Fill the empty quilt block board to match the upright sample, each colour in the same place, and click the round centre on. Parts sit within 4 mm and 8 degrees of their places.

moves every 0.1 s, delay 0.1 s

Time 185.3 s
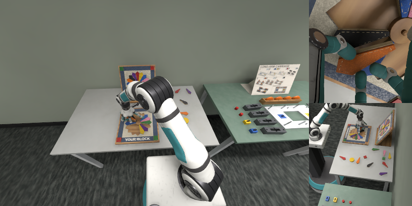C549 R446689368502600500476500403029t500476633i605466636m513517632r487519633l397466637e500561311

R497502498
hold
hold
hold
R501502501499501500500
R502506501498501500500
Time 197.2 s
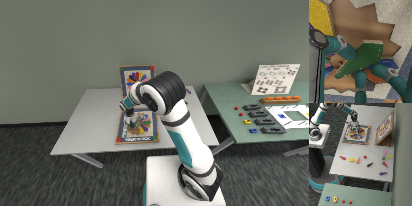C549 R454687352502600501428501569029t500477633i603466636m514519633r488517633l392465634e505551302

R488507485499504501500
R496503493
R499500497
hold
hold
R501503500
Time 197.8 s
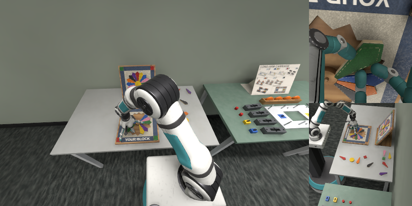C549 R450690346501600500432501573029t500477633i603466636m514519633r488517633l392465634e501553300

R501506501500501501500
R503507502
R505506504
R507504505i501500500m499497498r499499500
R507501505501500500500
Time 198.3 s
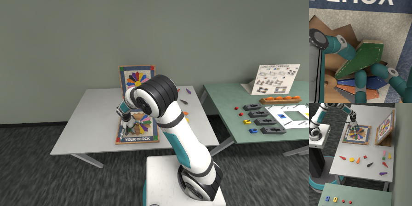C549 R450693347500600500432501574029t500477633i603466636m514519633r488517633l392465634e501554302

R505499503
R502499501
hold
R501500499t500502499m500498499
R501500499t500501500m500499500
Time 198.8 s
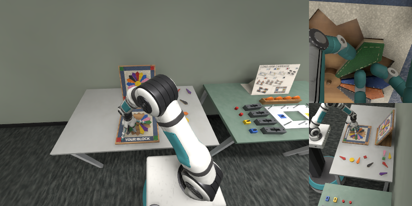C549 R452694349500600500432500574029t500477633i604466636m513519633r487516633l392465634e501554303

R501500499t500499500m500501500r500501500
Rm501501500
Rt500498500r499501500
Rt500498500m501502500r499502500
Rt500496500m502503500r497503500
R501496499m502503500r497504500
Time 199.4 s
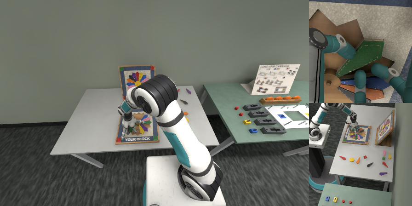C549 R452694349501600500432500574031t500475633i604466636m514520633r487517633l392465634e501554303

R501493499
R501494499i503499498r498503500l498500499
Ri506498495l497499497
Ri507498495l496499496
Ri505498495r500501500
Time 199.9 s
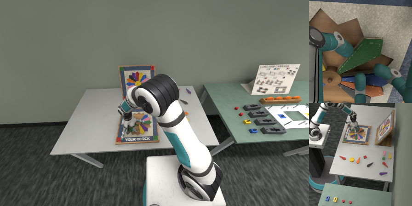C549 R452693349500600500432500574040t500472633i607465635m516523633r483522633l391465633e502554303

R502498500i504499497
R507492502500501500500l498499499
R515485504500503500500
R528482508500505500500
R541483513500507500500
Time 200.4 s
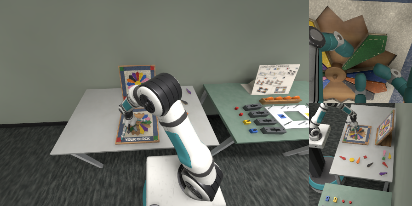C549 R455690350501600500434500575040t500472633i613464629m516523633r483523633l387463629e504552302

R552489517500509500500l499500499
R559496519500510500500
R561499520500510500500
R562500520500511500500
R561499520501511499500
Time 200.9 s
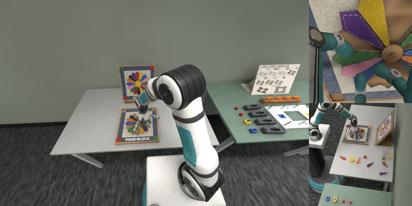C549 R481685360500600500446500584040t500472633i613464630m516523633r483523633l389464631e518546303

R561499521501511499500l498499498
R561499521500510499500i500500499
R561499521500510499500
R561499520501511499500
R561499520501511499500i501499499
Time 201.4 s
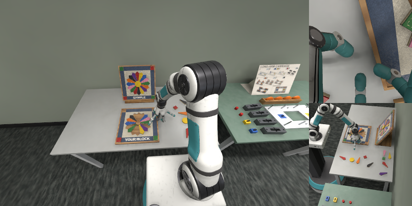C549 R513685371500600500464500593040t500472633i612464630m516523633r483523633l387463629e531545308

R561499521500510500500i500500501
R561500521500510500500i500500501
R561501521500511499500i500500501
R560502520500511499500
R555504519501510499500
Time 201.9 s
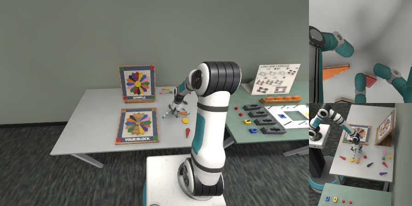C549 R545686383499600500483500599040t500472633i613463629m516523633r483523633l387463629e545548314

R547508516501508499500
R533508511500505499500i502499498
R520506506500503499500
R509503502
R503501500i501500499
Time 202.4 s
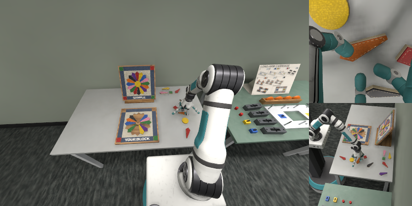C549 R566689390500600500496500600040t500472633i612463630m516523633r483523633l387463629e554554320

hold
hold
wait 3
R499499499
hold
hold
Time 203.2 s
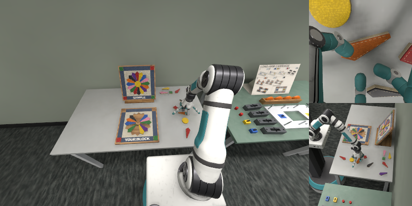C549 R567690391500600500496500600040t500472633i613463629m516523633r483523633l387463629e554554320

hold
R501507500500501501500
R501514500
R501518499
R500516499t500503500m499498500r501498500
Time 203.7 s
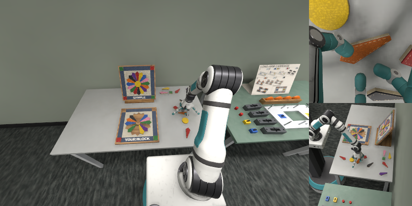C549 R567693391500600500497500600040t500472633i613463629m516523633r483523633l387463629e555556322

R500511499t500506500m497496500r503496500
R500507499m497496500r503496500
Rt500505500m497496500r503496500
Rt500502500m497496500
Rt500500499m497496500r500499499
